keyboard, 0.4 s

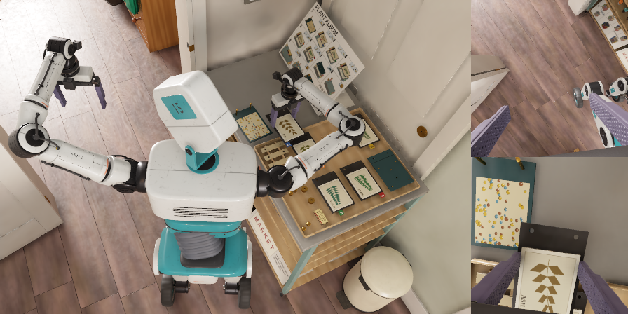R 262 1403 1049, 1 100 0, 89 -1 46, 91. L -481 1162 917, 0 100 0, 100 0 -2, 128. Base. Camera 1476, 4 85 52, 100 -4 0

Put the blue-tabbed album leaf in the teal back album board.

R> a93 w17 q1 x10
